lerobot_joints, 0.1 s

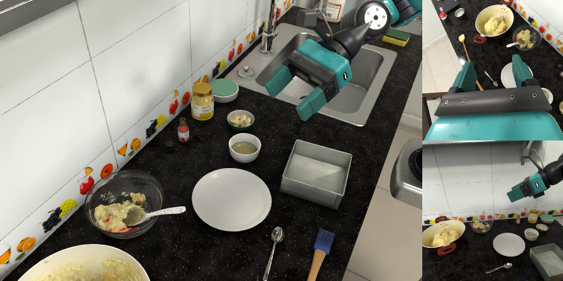R joints 11 -4 142 -59 11 133, 529 68 374, 36 79 -50, 91 -42 -2, 70. Torso joints 809. Camera 376 585 764, 37 -62 -69, -86 -52 0
{"j1.pos": 11.2, "j2.pos": -3.5, "j3.pos": 142.2, "j4.pos": -58.8, "j5.pos": 10.6, "j6.pos": 133.1, "grip.pos": 74, "t1.pos": 809.1}

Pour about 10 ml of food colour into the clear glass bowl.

{"j1.pos": 12.3, "j2.pos": 3.9, "j3.pos": 142.8, "j4.pos": -54.3, "j5.pos": 2.3, "j6.pos": 128.6, "grip.pos": 74, "t1.pos": 809.1}
